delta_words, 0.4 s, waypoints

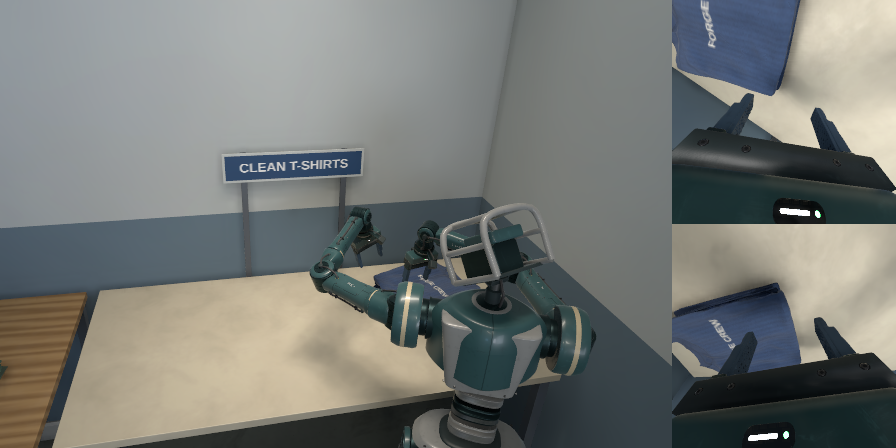R 320 1021 1558, -9 99 12, -89 -3 -46, 81. L 166 1025 1696, 23 96 18, -83 29 -48, 81. Base. Camera 2045, 2 46 89, 100 -3 0

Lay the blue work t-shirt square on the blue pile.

R right 26 up 41 near 6 tipnear 4 tipright 3 open 19 L left 10 up 40 near 14 tipnear 4 tipleft 5 open 19 B500500500
